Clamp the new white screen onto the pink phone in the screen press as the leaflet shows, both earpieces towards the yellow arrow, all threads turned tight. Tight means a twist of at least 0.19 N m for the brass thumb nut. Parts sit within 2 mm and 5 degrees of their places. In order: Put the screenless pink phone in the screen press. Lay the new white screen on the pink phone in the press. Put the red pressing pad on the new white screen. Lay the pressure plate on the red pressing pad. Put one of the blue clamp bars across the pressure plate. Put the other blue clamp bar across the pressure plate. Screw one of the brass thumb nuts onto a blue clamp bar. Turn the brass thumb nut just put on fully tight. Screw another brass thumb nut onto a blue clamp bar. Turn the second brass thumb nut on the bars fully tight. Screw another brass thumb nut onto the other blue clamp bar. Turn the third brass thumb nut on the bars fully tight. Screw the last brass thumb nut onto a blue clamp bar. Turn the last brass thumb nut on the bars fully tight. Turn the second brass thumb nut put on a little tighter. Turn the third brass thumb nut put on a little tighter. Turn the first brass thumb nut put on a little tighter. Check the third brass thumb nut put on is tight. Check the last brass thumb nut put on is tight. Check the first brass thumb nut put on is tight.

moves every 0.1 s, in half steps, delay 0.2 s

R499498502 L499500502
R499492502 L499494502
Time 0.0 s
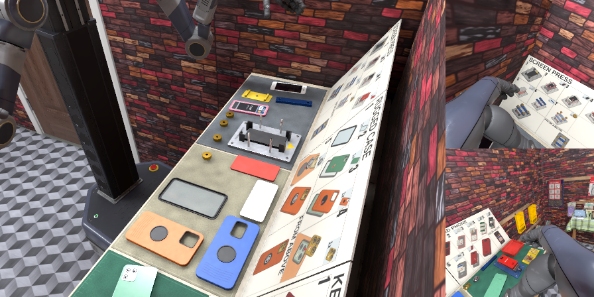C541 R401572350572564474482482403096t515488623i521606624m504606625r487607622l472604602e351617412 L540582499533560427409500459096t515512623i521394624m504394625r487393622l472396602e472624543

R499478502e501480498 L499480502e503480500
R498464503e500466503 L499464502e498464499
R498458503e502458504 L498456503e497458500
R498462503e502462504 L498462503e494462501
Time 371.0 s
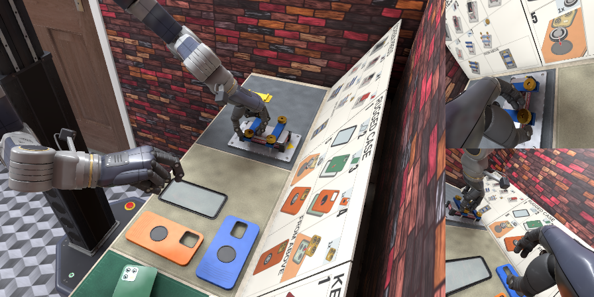C541 R466620366550585515581447525038t515520625i524573625m506573625r490540566l479539559e373623400 L512639431500600500402500483037t515479624i523428626m506427626r490460566l478461559e465607500

hold
Lt500496501i500506500m500506500
Lt500496501i500506500m500506500
Lt500496500i500506500m500506500
Lt500494500i500506500m500506500
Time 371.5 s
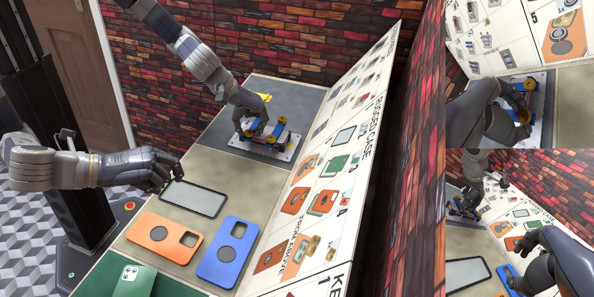C541 R466620366550585515581447525038t515520625i524573625m506573625r490540566l479539559e373623400 L512639431500600500402500483026t515475625i524434626m506434626r490460566l478461559e465607500

Lt500498499i500506499m500506499
Lt500497499i499502499m500501499
Lt501485496i498508498m500506497r500500498l501499499
Lt502471490i497513495m499512494r500500497l501499497
Lt504463484i497518493m499516492
Lr500500497
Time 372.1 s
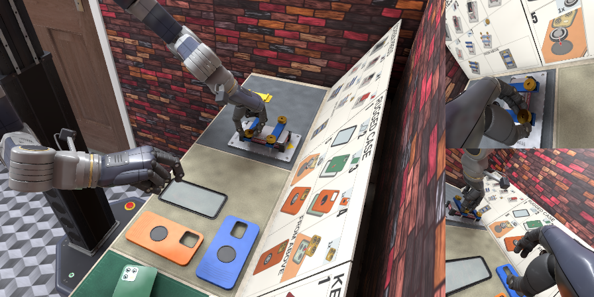C541 R466620366550585515581447525038t515520625i524573625m506573625r490540566l479539559e373623400 L512639431500600499402500483019t515473625i524439626m506439625r490460565l479461559e465607500

L499498502500520500500i497519492m500516492r500500497l500500498
L499498502500558500500t503465485l501500498
L500498500500584500500r500500497l501499498e489478575
L498498499500592500500t499465485m499514493r500500497l500499498
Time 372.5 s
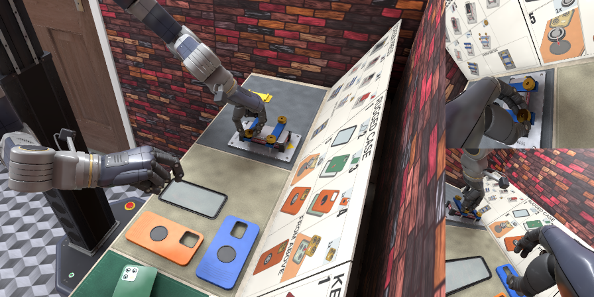C541 R466620366550585516581447525038t515520625i524573625m506573625r490540566l479539559e373623400 L512639431500600500400500494016t517471624i524439626m506440625r490460562l479460556e463607505

L497498498500594500500e507452573
L493498495498594499500t496465485i497522492m499510495r500499497l500500498
L493498495498592499500
L493498495499588502500t492467485i496524490m501508496l500499498
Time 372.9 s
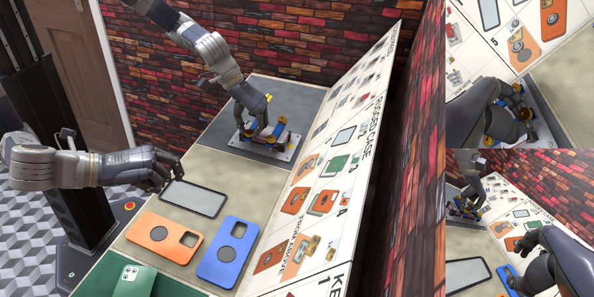C541 R466620367550585515581447525038t515520625i524573625m506573625r490540566l479539559e373623400 L513639431500600501419499559014t522470624i524437626m505445623r490460559l479459553e464597521

L495496494499572502500
L493496495497540500500t491469486r499499499
Le507490500
L491496496500504500500
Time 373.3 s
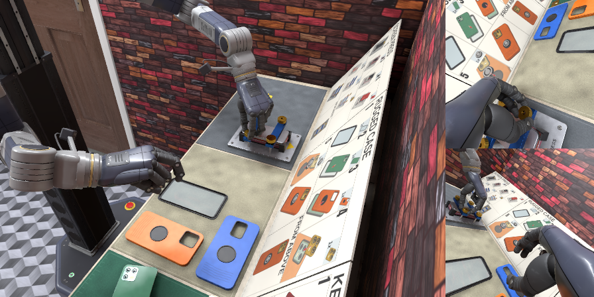C541 R466620367550585515581447525038t515520625i524573625m506573625r490540566l479539559e373623400 L513639431500600500463500593013t523469624i527436626m505445624r490459557l478459551e470587525

hold
Lt505486495i495515495m500503498
Lt510508503i499500500m500499500
Lt511513505i501495501m499498501
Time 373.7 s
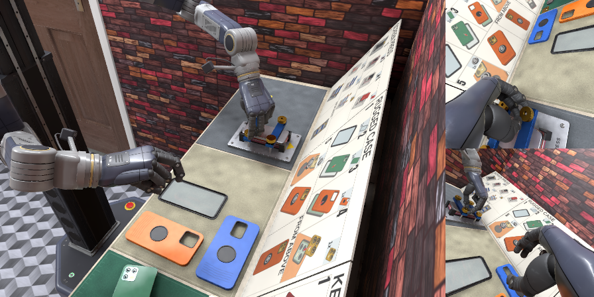C541 R466620366550585515581447525038t515520625i524573625m506573625r490540566l479539559e373622400 L514639431501600500465501594000t504456619i527439626m506446623r490458556l478458551e471586526

Lt511513504i501495500m499497500
Lt509510503i501495500m500496500
Lt506507501i500494500m500493500r500501501l500501501
Lt503510500i498493499m501487500r501502503l500501504
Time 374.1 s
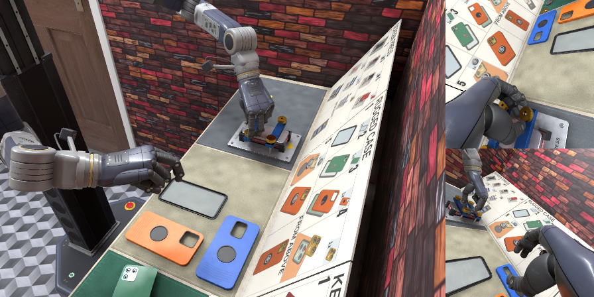C541 R466620367550585515581447525038t515520625i524573625m506573625r490540566l479539559e373622400 L513639431501600500466500594015t510468623i527434627m505443624r490458556l478458551e471586526

Lt501507500i497496499m501486500r500501506l500501503
Lt499503500i497499499l501501506
Lm501498501r500500503l501501504
L500494500i499501500m500502501r500500502l501501504
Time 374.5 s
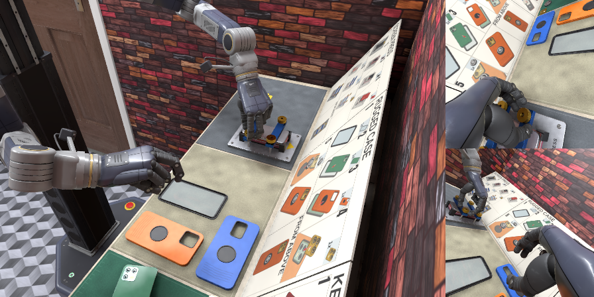C541 R466620366550585515581447525038t515520625i524573625m506573625r490540566l479539559e373622400 L512639431500600500466500594036t516479624i525427625m506428624r490460560l478460554e471586526

L498484499i500501500r500500502l500500502
L497480500r500500502
L497486500r500500502l500500501
L497498500500486500500r500500502
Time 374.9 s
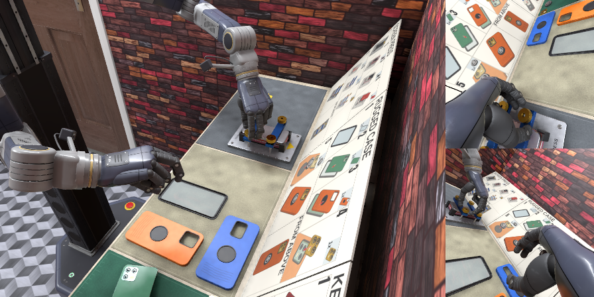C541 R466620366550585515581447525038t515520625i524573625m506573625r490540566l479539559e373622400 L512637431500600500466500594035t515478624i524428625m506428625r490460564l479461559e472585526

L497514500502454501500
L497520500500428500500
L498510499500416497500
L498502499501410498500
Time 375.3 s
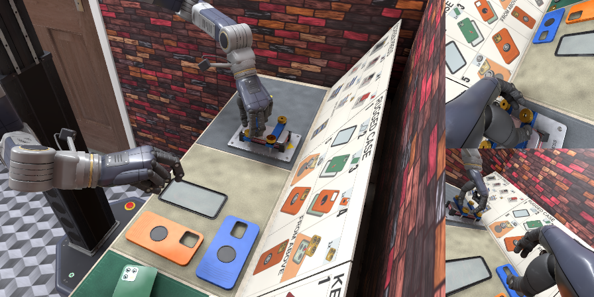C541 R466620367550585515581447525038t515520625i524573625m506573625r490540566l479539559e373623400 L512638431499600501446499584034t515478624i524428625m506428625r490460566l479461560e468591525

L498498499500410500500
L498498499501410498500e498546426
L498498499501410498500
L498500499501422498500
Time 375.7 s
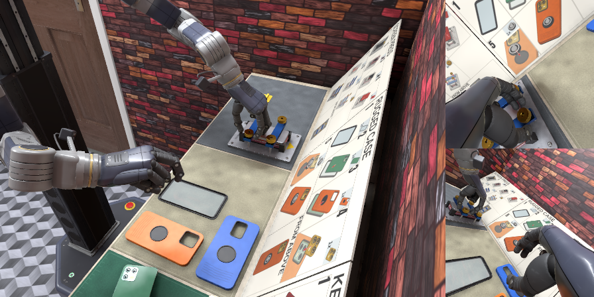C541 R466620366550585515581447525038t515520625i524573625m506573625r490540566l479539559e373623400 L512639431499600499405500533034t515478624i524428625m506428625r490460566l479461560e464604512

L497500500503456500500
L496500502502486501500
hold
hold
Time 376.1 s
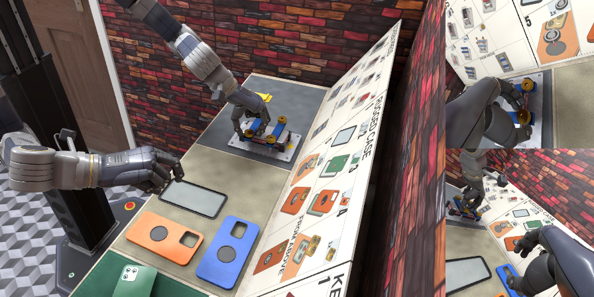C541 R466620366550585515581447525038t515520625i524573625m506573625r490540566l479539559e373622400 L512639431500600500401500488034t515478624i524428625m506429625r490460566l479461560e465607502

Lt500496500i500505500m500505500
hold
Li500505500m500505500
Lt500497500i500505500m500505500
